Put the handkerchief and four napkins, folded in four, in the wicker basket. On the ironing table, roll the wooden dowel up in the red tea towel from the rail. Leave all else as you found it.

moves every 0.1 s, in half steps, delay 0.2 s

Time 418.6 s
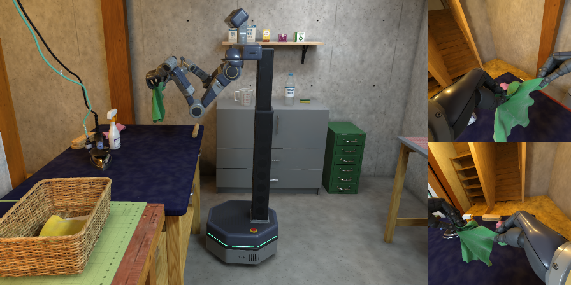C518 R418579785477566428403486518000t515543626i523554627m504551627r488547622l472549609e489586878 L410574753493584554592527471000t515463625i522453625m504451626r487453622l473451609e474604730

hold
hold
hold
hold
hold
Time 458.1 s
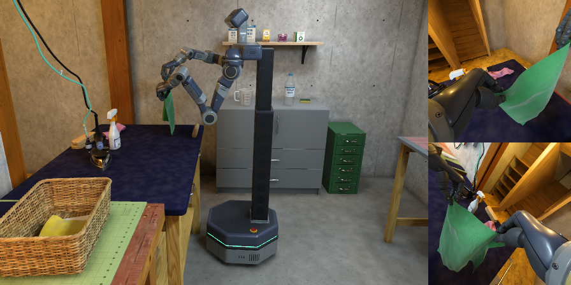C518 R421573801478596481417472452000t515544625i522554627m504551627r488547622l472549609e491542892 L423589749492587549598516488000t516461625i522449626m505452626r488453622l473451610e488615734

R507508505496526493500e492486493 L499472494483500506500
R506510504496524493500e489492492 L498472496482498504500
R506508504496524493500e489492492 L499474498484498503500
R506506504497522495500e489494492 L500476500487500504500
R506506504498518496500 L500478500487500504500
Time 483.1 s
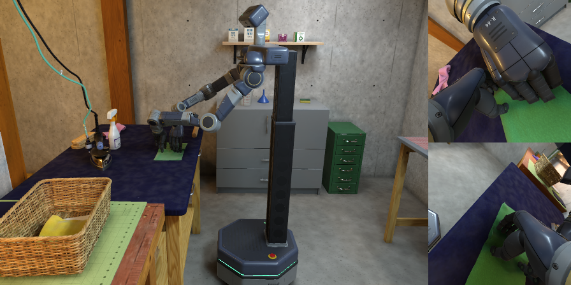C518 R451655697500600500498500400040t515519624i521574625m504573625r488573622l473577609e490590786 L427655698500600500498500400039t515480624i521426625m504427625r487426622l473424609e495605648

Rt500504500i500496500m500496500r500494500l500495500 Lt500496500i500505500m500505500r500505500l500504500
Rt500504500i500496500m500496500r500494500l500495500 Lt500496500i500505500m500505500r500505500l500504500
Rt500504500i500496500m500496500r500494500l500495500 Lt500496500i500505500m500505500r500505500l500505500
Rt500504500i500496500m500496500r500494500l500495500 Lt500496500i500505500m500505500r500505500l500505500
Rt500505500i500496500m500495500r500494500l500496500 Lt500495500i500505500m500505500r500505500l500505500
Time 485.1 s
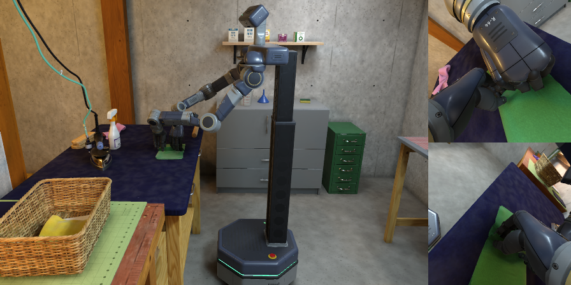C518 R451655697500600501498501400003t514533625i521552626m504550626r488547622l472549609e490590786 L427655698500600499498499400000t515464625i522447626m504450626r487453622l473451610e495605648

R504506500t502520494
hold
Ri499491496m500494497
hold
hold
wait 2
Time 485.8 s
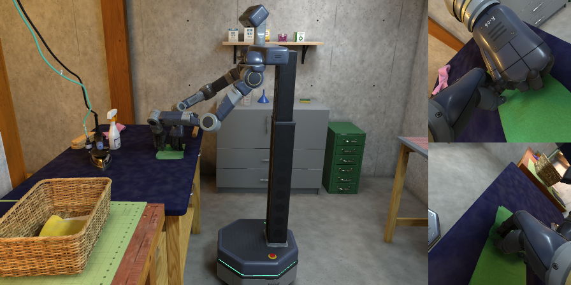C518 R451655697500600501498501400001t513536625i521552626m504550626r488547622l473549609e490590786 L427655698500600499498499400000t515463625i522447626m504449626r487453622l473451610e495605648

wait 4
R504492500 L502490499
R504476500 L502476499
R502468499 L502468499
R503464501 L503464501
R503464501 L504464500
R504464500e491480504 L504464500
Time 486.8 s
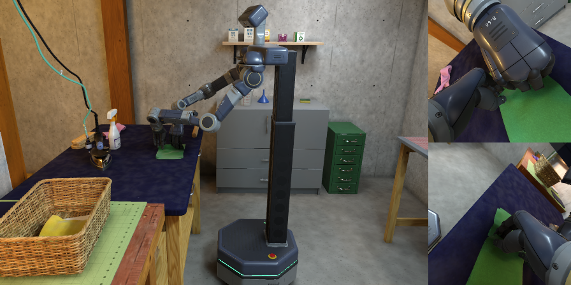C518 R451650697500600501498501400000t514536625i521552626m504550626r488547622l473549609e489587788 L426650697500600499498499400000t515463625i522448626m504449626r487453622l473451610e495604648

R503466501e489478505 L503466501
R502468499 L500468500
R502480499 L502480499
hold
hold
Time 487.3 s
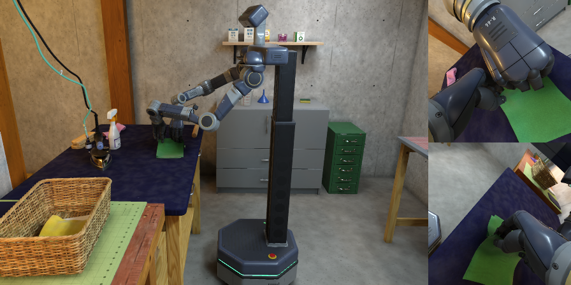C518 R451642697500600501498501400000t514536625i521552626m504550626r488547622l473549609e487583789 L427642697500600499498499400000t515463625i522448626m504449626r487453622l473451610e494603647

hold
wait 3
R503472501 L503470501
R503444501 L503442501e483480493
R503434501 L503434501e480476492
R503436501 L504436498e480478496
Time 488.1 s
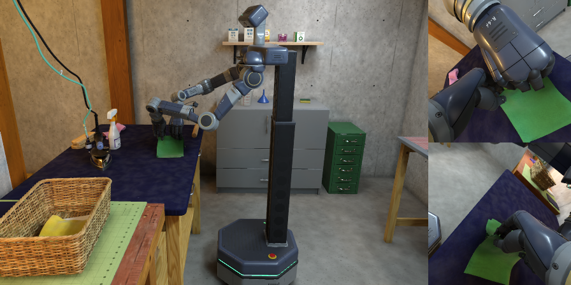C518 R451635697500600501498501400000t514536625i521552626m504550626r488547622l473549609e486580790 L427635698500600499498499400000t515463625i522448626m504449626r487453622l473451610e492601646

R503438501 L502438499e479480499
R500438500 L501438502
R502440499 L503440501
R502442499e489468501 L502442499
R501442497500496500500e487464497 L501442497500496500500
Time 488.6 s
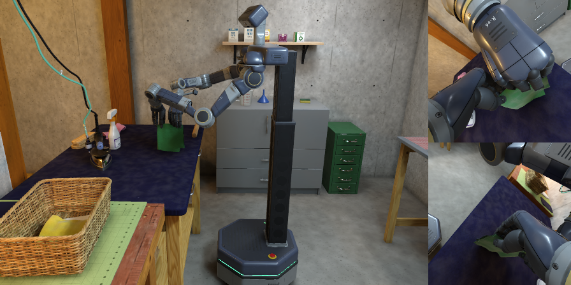C518 R451618697500600501498501400000t514536625i521552626m504550626r488547622l473549609e483572792 L427618698500600499498499400000t515463625i522448626m504449626r487453622l473451610e488596645

R500442496500492500500 L499442494500492500500
R497446490500490500500 L496444488500492500500
R493446486500490500500 L494446483500492500500
R488446484500492500500 L490446476500492500500
R487446478500492500500 L486446471500490500500
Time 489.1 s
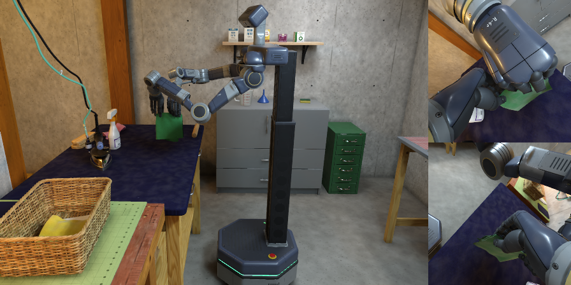C518 R449602695500600501505501400000t514536625i521552626m504551626r488547622l473549609e479564788 L425602695500600499504499400000t515463625i522448626m504449626r487453622l473451610e483590644

R485446474500492500500e481466458 L484448468499490498500
R481448471500492500500e482460455 L482448464500492500500
R478450469500490500500 L481448461500492500500
R477450467500490500500 L479450457498490501500
R475450463500492500500 L477450453498490501500
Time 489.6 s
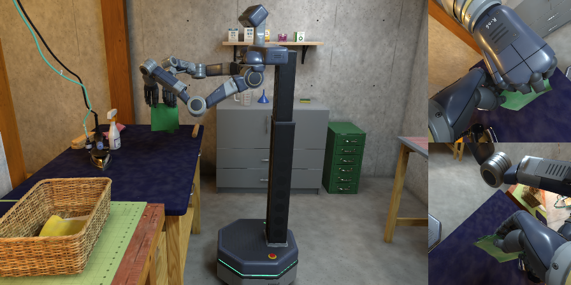C518 R444587688501600501513501401000t514536625i521552626m504550626r488547622l473549609e475555777 L420587685500600499513499401000t516463625i522448626m504449626r487453622l473451610e479580641

R474452461501492502500 L475452450500492500500
R473454460499492503500 L474452448500492500500
R475458463498492501500 L476456452500492500500
R485472478 L488472470
R497490495
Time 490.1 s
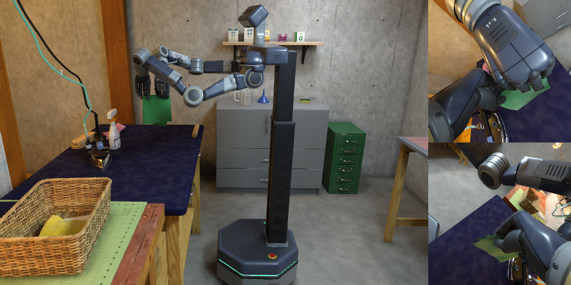C518 R436575676500600500521500402000t514536625i521552626m504550626r488547622l473549609e473545758 L412574671501600499521499402000t516463625i522447626m504449626r487453622l473451610e475567637

R503498505501500502500
R504500507
hold
hold
R505500502 L503500501
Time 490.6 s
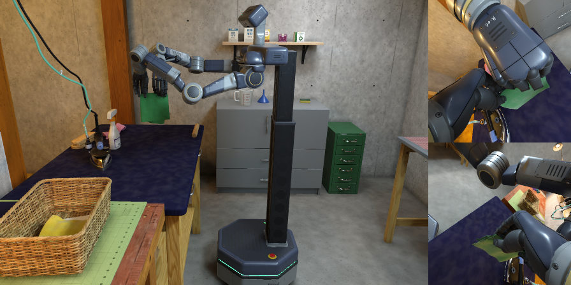C518 R435573676500600501522501402000t514536625i521552626m504550626r488547622l473549609e473544756 L412573670501600499522499402000t516463625i522447626m504449626r487453622l473451610e475566636

hold
hold
R504500503
hold
L504500503
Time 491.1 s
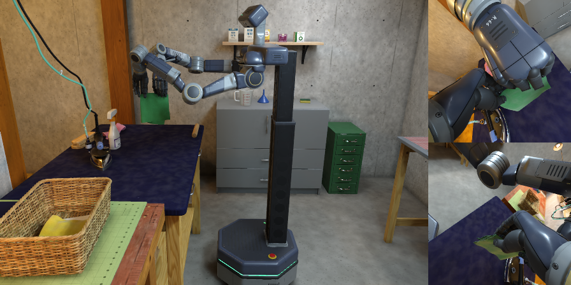C518 R435574676500600501522501402000t514536625i521552626m504550626r488547622l473549609e473545757 L412574670501600499522499402000t516463625i522447626m504449626r487453622l473451610e475566636

hold
hold
hold
hold
hold
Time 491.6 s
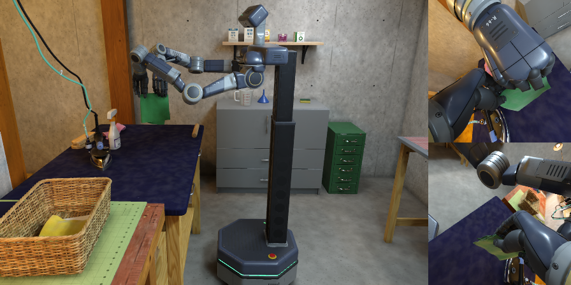C518 R435574676500600501522501402000t514536625i521552626m504550626r488547622l473549609e473545757 L412574670501600499522499402000t516463625i522447626m504449626r487453622l473451610e475566636

hold
hold
hold
hold
hold
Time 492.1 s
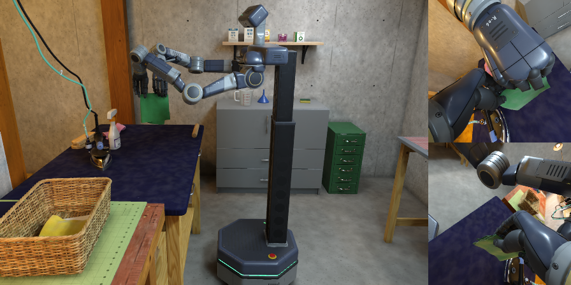C518 R435574676500600501522501402000t514536625i521552626m504550626r488547622l473549609e473545757 L412574670501600499522499402000t516463625i522447626m504449626r487453622l473451610e475566636

B500502500
B500506500
B500512499
B499518499
B499524499
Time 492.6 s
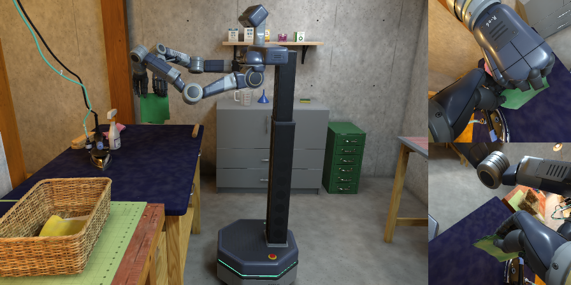C518 R435574675500600500522500402000t514536625i521552626m504550626r488547622l473549609e473545756 L412574669501600498522498402000t516463625i522447626m504449626r487453622l473451610e475566635

B499529499
B500534498
B499538498
B499543498
B499547498
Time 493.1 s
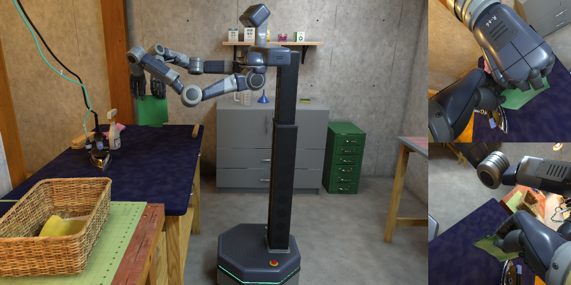C518 R435574659500600500521501402000t514536625i521552626m504550626r488547622l473549609e474545742 L411574654500600499521499402000t516463625i522447626m504449626r487453622l473451610e475566622

B499551497
B499554497
B499557497
B498559498
B498561497
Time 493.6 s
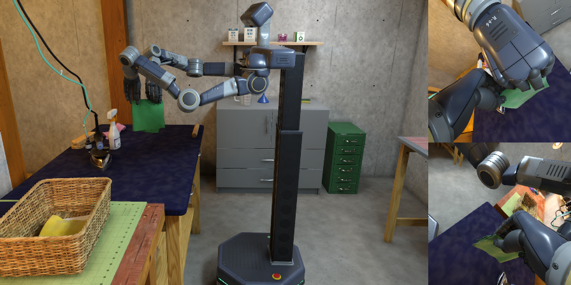C518 R434574629500600501520501402000t514536625i521552626m504550626r488547622l473549609e474545709 L410574624500600499520499402000t516463625i522447626m504449626r487453622l473451610e473566589

B499562497
B499563497
B498564497
B498565496
B499564497
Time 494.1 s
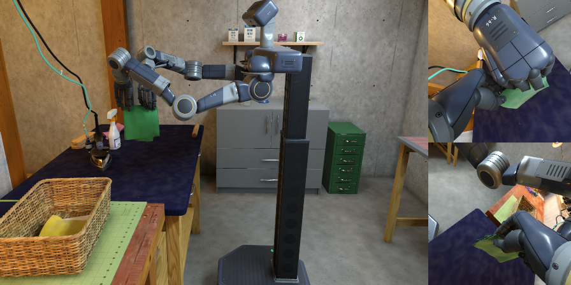C518 R433574596500600501519501402000t514536625i521552626m504550626r488547622l473549609e474545675 L409574591501600499519499402000t516463625i522447626m504449626r487453622l473451610e472566555

B499562497
B498560497
L503498505 B498559497
B499557497
B499553497
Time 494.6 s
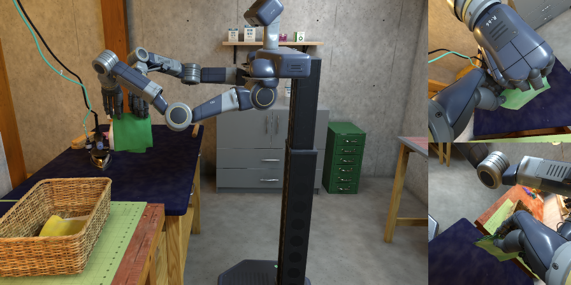C518 R432574565500600501518501402000t514536625i521552626m504550626r488547622l473549609e473545648 L408574561501600499518499402000t516463625i522447626m504449626r487453622l473451610e470566528

B499550498
B499546498
B499542498
B499537498
B499533498
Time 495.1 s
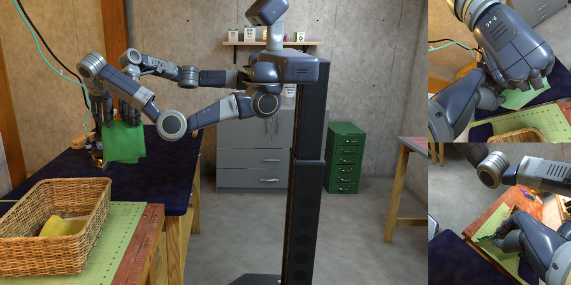C518 R430574536500600501517501401000t514536625i521552626m504550626r488547622l473549609e472545615 L406574532501600499517499401000t516463625i522447626m504449626r487453622l473451610e468566495

B499528498
R504498504 B500522499
B500516500
B500511500
B500506499
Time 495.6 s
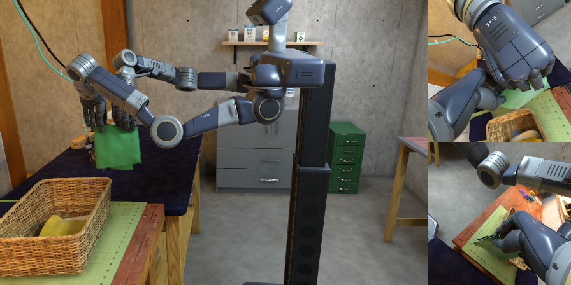C518 R429574522500600501516501401000t514536625i521552626m504550626r488547622l473549609e472545602 L405574518500600499516499401000t516463625i522447626m504449626r487453622l473451610e467566481

B500504499
B501508498
B503517497
B505527495
B506535493
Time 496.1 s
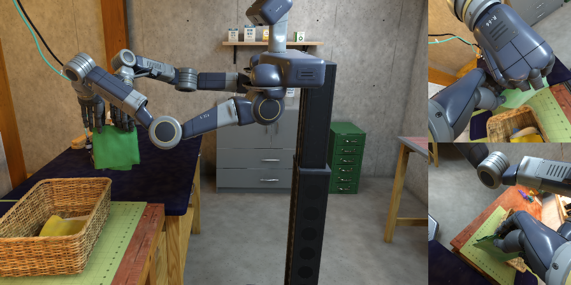C518 R428573520500600500516500401000t514536625i521552626m504550626r488547622l473549609e471545597 L404573516500600498515498401000t516463625i522447626m504449626r487453622l473451610e465566477

B507542492
B508547491
B509552490
B510555489
B510558489
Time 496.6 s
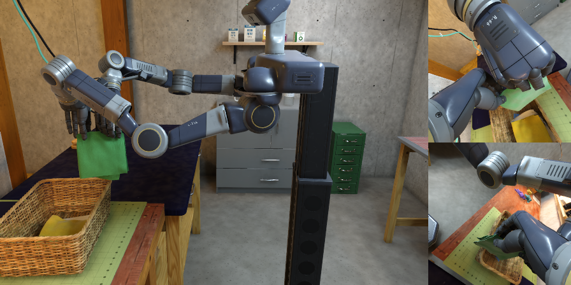C518 R421574499500600501513501401000t514536625i521552626m504550626r488547622l473549609e466545576 L397574496500600499512499401000t516463625i522447626m504449626r487453622l473451610e457566456

B511559489
B511559489
B510557489
B509555489
B509551490
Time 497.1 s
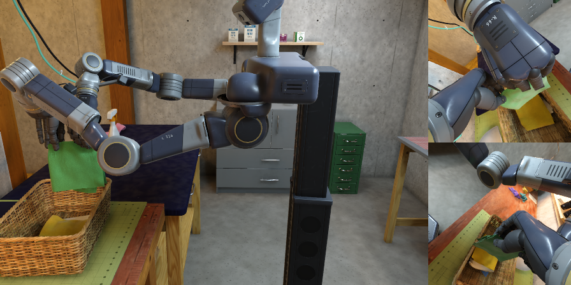C518 R410574473500600501508501400000t514536625i521552626m504550626r488547622l473549609e459545548 L385574471500600499508499400000t516463625i522447626m504449626r487453622l473451610e444566429

B508546491
B507539492
B506532494
B504525495
B503517497
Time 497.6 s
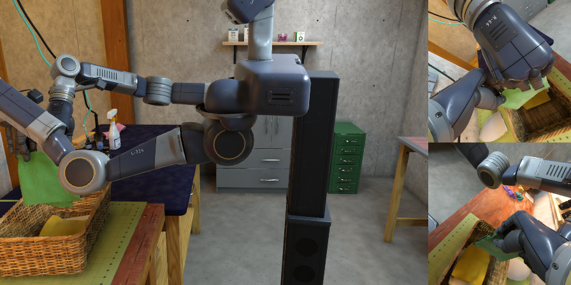C518 R401574454500600501505501400000t514536625i521552626m504550626r488547622l473549609e452545528 L377574453500600499505499400000t516463625i522447626m504449626r487453622l473451610e434566409

B501507499
hold
hold
hold
hold
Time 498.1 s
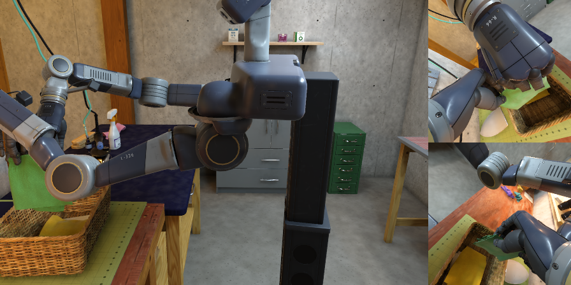C518 R400574452500600501504501400000t514536625i521552626m504550626r488547622l473549609e451545525 L375574450500600499504499400000t516463625i522447626m504449626r487453622l473451610e432566406

hold
hold
hold
hold
hold
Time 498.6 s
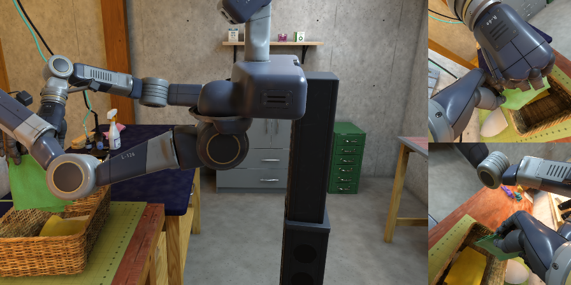C518 R399574451500600501504501400000t514536625i521552626m504551626r488547622l473549609e451545524 L375574450500600499504499400000t516463625i522447626m504449626r487453622l473451610e432566405

hold
hold
hold
hold
hold
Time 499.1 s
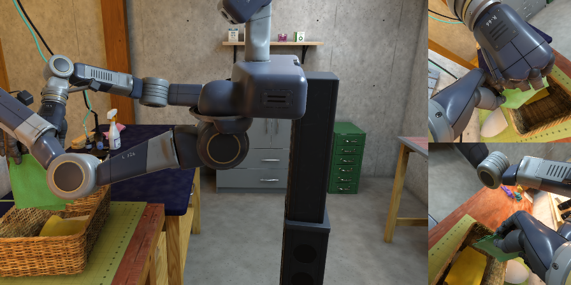C518 R400574451500600501504501400000t514536625i521552626m504550626r488547622l473549609e451545524 L375574450500600499504499400000t516463625i522447626m504449626r487453622l473451610e432566405

hold
hold
hold
hold
hold
